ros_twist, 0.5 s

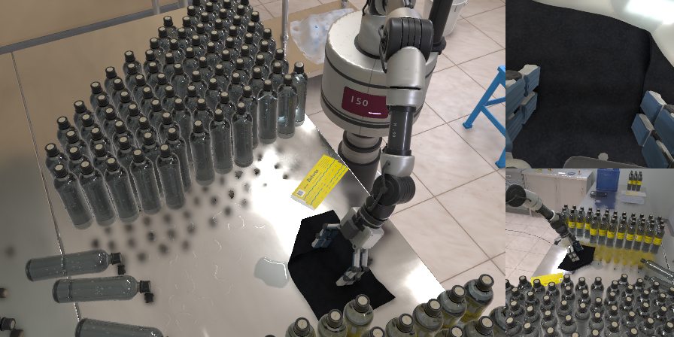R 698 37 920, 36 -37 -86, -71 -71 0, 106. Camera 1381 93 2032, -62 -24 -75, -34 94 -1

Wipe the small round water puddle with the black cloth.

twist: {linear: {x: 0.093, y: -0.154, z: -0.003}, angular: {x: 0.00, y: 0.00, z: 0.00}}
gripper: {position: 0.105}
